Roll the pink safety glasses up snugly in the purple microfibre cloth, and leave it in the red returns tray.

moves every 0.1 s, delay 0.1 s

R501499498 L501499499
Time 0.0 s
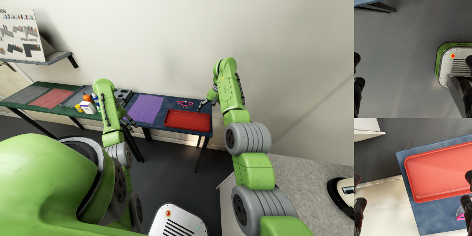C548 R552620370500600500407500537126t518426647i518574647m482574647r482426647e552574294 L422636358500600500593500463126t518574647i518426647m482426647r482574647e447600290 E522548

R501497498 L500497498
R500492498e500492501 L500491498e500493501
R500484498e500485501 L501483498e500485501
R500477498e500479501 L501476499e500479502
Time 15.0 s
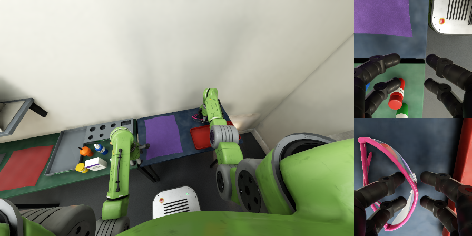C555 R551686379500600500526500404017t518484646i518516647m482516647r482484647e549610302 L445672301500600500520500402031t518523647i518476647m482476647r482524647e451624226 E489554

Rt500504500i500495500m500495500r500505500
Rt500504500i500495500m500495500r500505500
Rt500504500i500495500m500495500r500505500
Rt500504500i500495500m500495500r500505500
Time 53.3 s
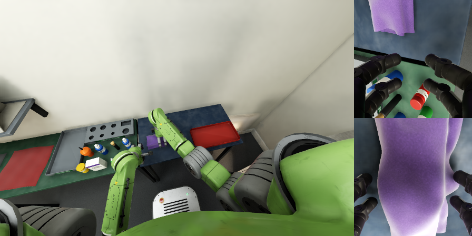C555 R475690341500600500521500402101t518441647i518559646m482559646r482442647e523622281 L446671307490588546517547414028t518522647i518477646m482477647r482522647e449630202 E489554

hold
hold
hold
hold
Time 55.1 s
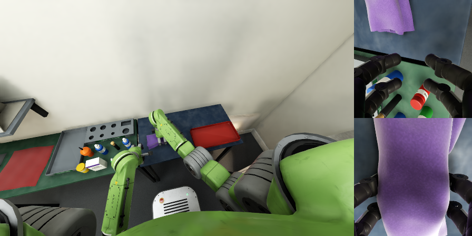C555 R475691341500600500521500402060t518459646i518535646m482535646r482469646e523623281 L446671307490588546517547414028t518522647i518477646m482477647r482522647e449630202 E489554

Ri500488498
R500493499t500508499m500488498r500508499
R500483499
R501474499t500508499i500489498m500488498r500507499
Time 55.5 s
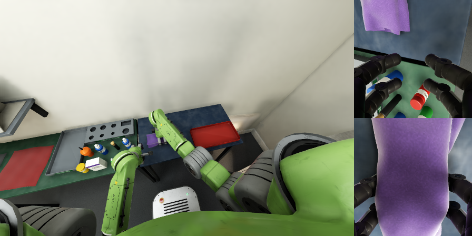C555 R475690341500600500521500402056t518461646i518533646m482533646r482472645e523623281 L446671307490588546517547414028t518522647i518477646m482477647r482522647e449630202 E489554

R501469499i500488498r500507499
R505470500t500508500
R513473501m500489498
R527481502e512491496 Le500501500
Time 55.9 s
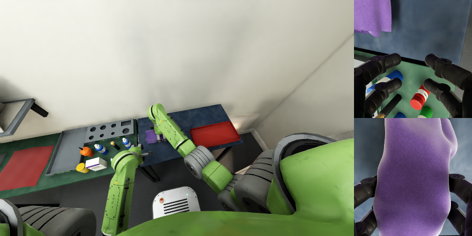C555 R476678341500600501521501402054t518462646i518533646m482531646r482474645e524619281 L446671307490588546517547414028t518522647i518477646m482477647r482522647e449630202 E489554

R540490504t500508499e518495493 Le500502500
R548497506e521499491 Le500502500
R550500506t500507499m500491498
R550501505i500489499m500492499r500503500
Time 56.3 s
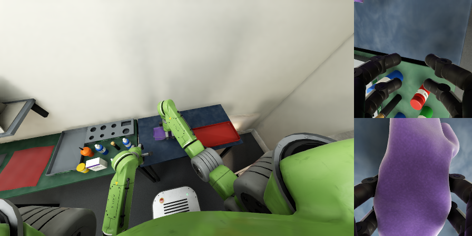C555 R491674343499600500521501402054t518463646i518533646m482530646r482475645e532618277 L446671307490588546517547414028t518522647i518477646m482477647r482522647e449632203 E489554

R550501505500499499500t500505500i500490499m500494499r500502500
R550500506i500491499r500501500
R550500505t500504500i500492499m500495499r500501500
R550500505t500504500i500493499m500496500r500500501
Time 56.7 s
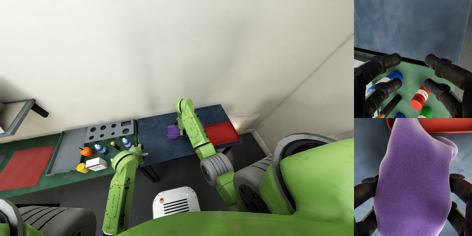C555 R515674346499600500522500402054t518463646i518533647m482530646r482475645e541619273 L446671307490588546517547414028t518522647i518477646m482477647r482522647e449632203 E489554

R550499506500499499500t500503500i500494499m500497500
R550500506
R550500505m500497499r500501500
R550500505i500495499
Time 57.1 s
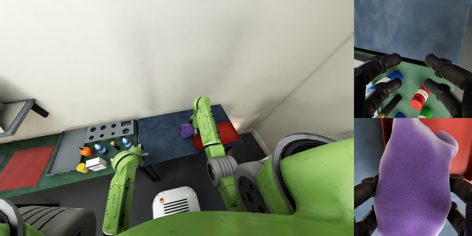C555 R534674349499600500522500403055t518462646i518533647m482530647r482473646e544618272 L446671307490588546517547414028t518522647i518477646m482477647r482522647e449632203 E489554

R550500506m500498499r500500499
R547501505500499499500
R544501505i500494499m500497500r500501500
R534505504t500505499i500492498m500494499r500504499e509496507 Le500501500
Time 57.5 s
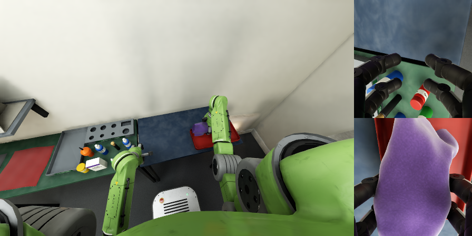C555 R556675351499600500523500403055t518462646i518533647m482530646r482473646e549617275 L446671307490588546517547414028t518522647i518477646m482477647r482522647e449632203 E489554

R519511502t500507499i500490498m500492498r500505499
R508511500
R502506499t500505500i500492499m500495499r500503500
Rt500504500i500493499m500496500r500501501
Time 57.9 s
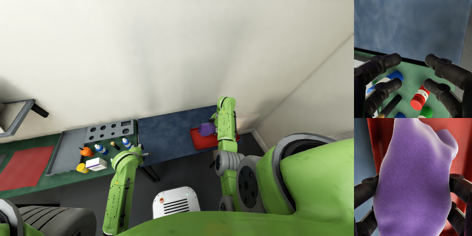C555 R566679352500600500523500403053t518463646i518532647m482529646r482474645e552617277 L446672307490588546517547414028t518522647i518477646m482477647r482522647e449632203 E489554

Rt500503500i500494499m500497500r500500501
Ri500495499m500498500
Rt500502500r500500499
Ri500496499m500499500r500499500
R499499498
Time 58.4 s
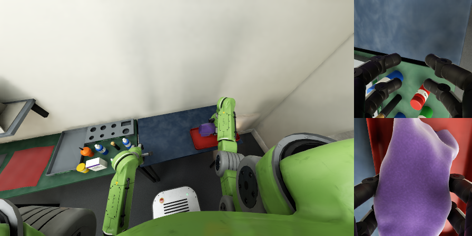C555 R566679352500600500523500403054t518463646i518533647m482530647r482473646e552618277 L446672307490588546517547414028t518522647i518477646m482477647r482522647e449632203 E489554

Rt500503500i500494499m500497499r500501500
Rt500504500i500493499m500496499r500503500
Rm500495499
Ri500493499r500503499
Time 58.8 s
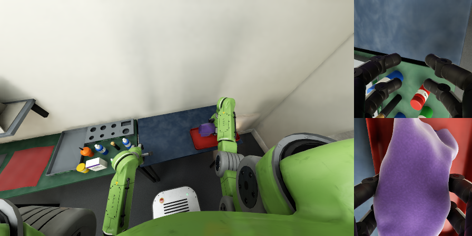C555 R566679352500600500523500403054t518463647i518533647m482530646r482472646e552618276 L446672307490588546517547414028t518522647i518477646m482477647r482522647e449632203 E489554

Ri500494499m500497499
Rt500503500m500498500r500501500
Rt500502500i500495500
Rm500498500r500499501
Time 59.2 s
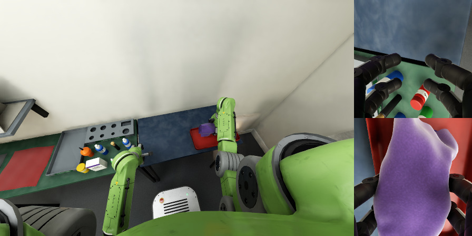C555 R566679352500600500523500403054t518463647i518533647m482530647r482473646e552618276 L446672307490588546517547414028t518522647i518477646m482477647r482522647e449632203 E489554

Ri500496499
Rm500499500
Rt500502500i500496499
hold
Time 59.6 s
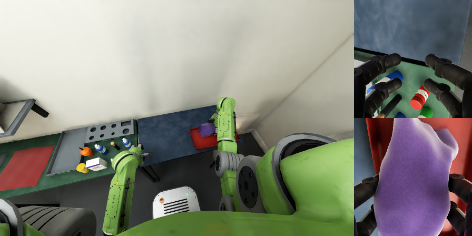C555 R566679352500600500523500403054t518463647i518533647m482530647r482471647e552618276 L446672307490588546517547414028t518522647i518477646m482477647r482522647e449632203 E489554

hold
R500504499i500495499m500498499
R500512498r500501499
R501516496m500497499r500502499
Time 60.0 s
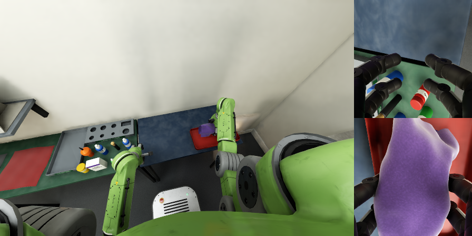C555 R566681352500600500523500403054t518462647i518533647m482530647r482471647e552618276 L446672307490588546517547414028t518522647i518477646m482477647r482522647e449632203 E489554

R502515495t500504499i500494499r500503499
R501513492t500505499i500492499m500495499r500504499
R502512491
R502510491t500503500i500494499m500497500r500502500
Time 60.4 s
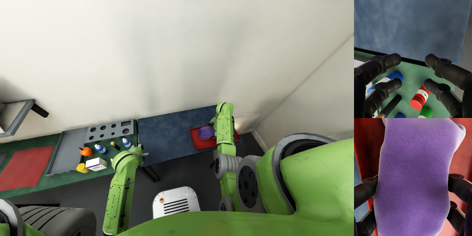C555 R567688349500600500523500403052t518464646i518532647m482529646r482473646e552621274 L446672307490588546517547414028t518522647i518477646m482477647r482522647e449632203 E489554

R501508492t500502500i500495499m500498500r500500501
R501505495
R501502498i500496499
R500500499t500501500i500497500m500499500
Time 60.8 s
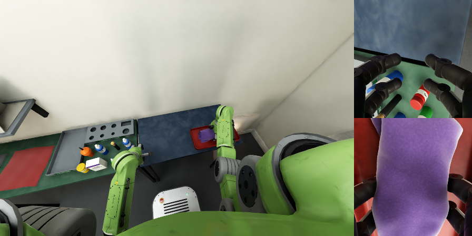C555 R567691348500600500523500403050t518464646i518531646m482529646r482472646e551622272 L446672307490588546517547414028t518522647i518477646m482477647r482522647e449632203 E489554

Ri500498500r500500499
Rr500500499
Rr500499500
Rt500499500i500501500m500502500r500497501
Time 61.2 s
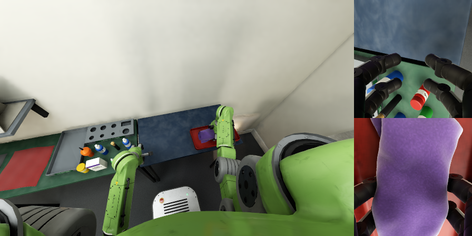C555 R567691347500600500523500403050t518464646i518530647m482529647r482472646e551622272 L446672307490588546517547414028t518522647i518477646m482477647r482522647e449632203 E489554

Rt500493500i500509500m500510500r500489501
Rt500488500i500516500m500517500r500482500
Rt500489500i500517500m500517500r500482500
Ri500511500
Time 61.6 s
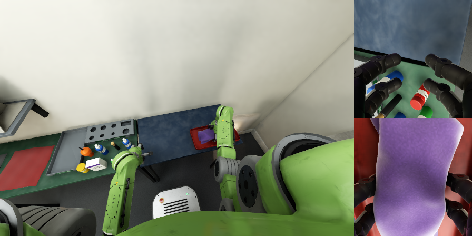C555 R567691347500600500523500403074t518454646i518544647m482544647r482457647e551622272 L446672307490588546517547414028t518522647i518477646m482477647r482522647e449632203 E489554

hold
hold
hold
R500493499
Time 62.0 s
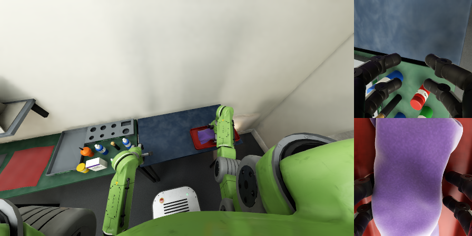C555 R567691347500600500523500403081t518451646i518548647m482549647r482451647e551622272 L446672307490588546517547414028t518522647i518477646m482477647r482522647e449632203 E489554

R500484499
R500477500
R500475499
R500473499
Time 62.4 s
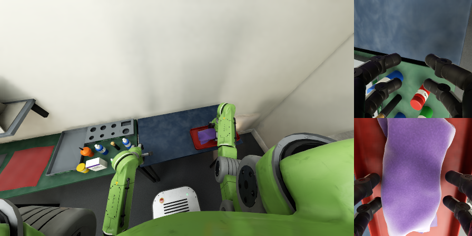C555 R567683348500600500523500403081t518451646i518548647m482549647r482451647e551621272 L446672307490588546517547414028t518522647i518477646m482477647r482522647e449632203 E489554

R500472499
R500471499
R500470499
R500473499e501495504
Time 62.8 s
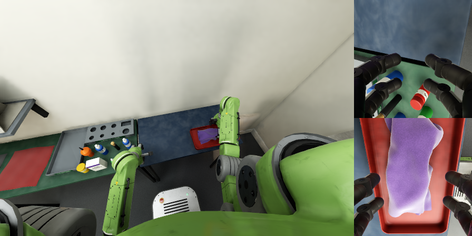C555 R567669347500600501523501403081t518451646i518548647m482549647r482451647e551615272 L446672307490588546517547414028t518522647i518477646m482477647r482522647e449632203 E489554

R500480499e501502504 Le501498500
R499488500
hold
R500500499
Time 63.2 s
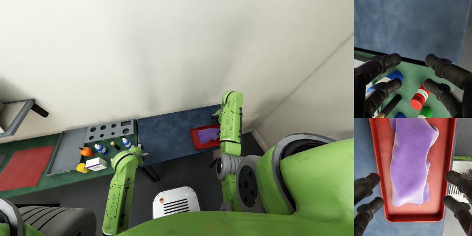C555 R567663348500600500523500403081t518451646i518548647m482549647r482451647e552615273 L446671307490588546517547414028t518522647i518477646m482477647r482522647e449631203 E489554

hold
hold
hold
hold
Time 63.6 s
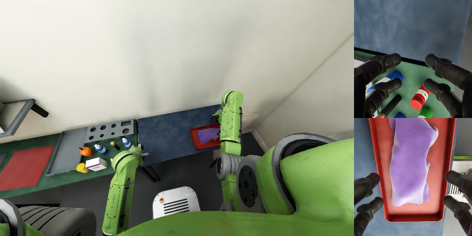C555 R567664348500600500523500403081t518451646i518548647m482549647r482451647e552615273 L446671307490588546517547414028t518522647i518477646m482477647r482522647e449631203 E489554

R500499499
hold
hold
hold
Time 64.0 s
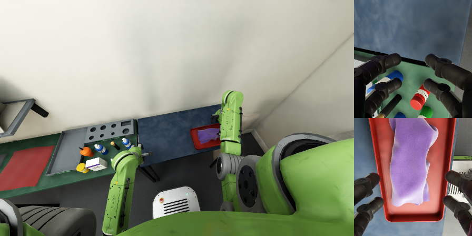C555 R567664348500600500523500403081t518451646i518548647m482549647r482451647e552615273 L446671307490588546517547414028t518522647i518477646m482477647r482522647e449631203 E489554

done
